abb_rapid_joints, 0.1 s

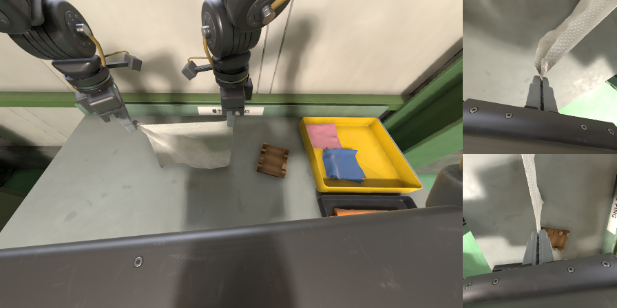R joints 141 1 -123 114 -41 35 -66, 415 -31 295, 0 0 -100, 100 0 0, 2. L joints 138 33 -121 127 -65 30 -63, 422 236 295, 0 0 -100, -89 -46 0, 2. Torso joints 721. Base. Head -5 58. Camera 119 -6 602, 53 -5 -85, -9 -100 0
T_ROB_R: MoveAbsJ [141.5,1.0,-122.6,114.3,-40.7,35.2,-65.7], vmax, fine, tool0;
T_ROB_R: g_MoveTo 1.6;
T_ROB_L: MoveAbsJ [137.6,33.1,-120.6,126.6,-65.1,29.8,-63.0], vmax, fine, tool0;
T_ROB_L: g_MoveTo 2.0;
Set_torso [721.1];
Set_base [0.0,0.0,0.0];
Set_head [-5.1,58.0];

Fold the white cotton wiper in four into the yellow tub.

T_ROB_R: MoveAbsJ [139.1,0.3,-124.1,113.1,-40.8,33.3,-67.0], vmax, fine, tool0;
T_ROB_R: g_MoveTo 0.4;
T_ROB_L: MoveAbsJ [134.8,32.7,-121.2,126.2,-64.6,26.7,-63.2], vmax, fine, tool0;
T_ROB_L: g_MoveTo 0.4;
Set_head [-5.2,57.9];
